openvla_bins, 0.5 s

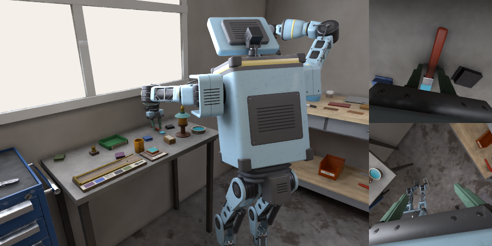R 531 -362 1470, 2 94 34, 97 -11 24, 110. L -187 34 1590, 11 97 22, 83 -22 52, 37. Base. Camera 584, -3 -94 -34

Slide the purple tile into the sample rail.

128 128 128 128 128 128 255 122 103 105 128 113 124 85 128 128 128
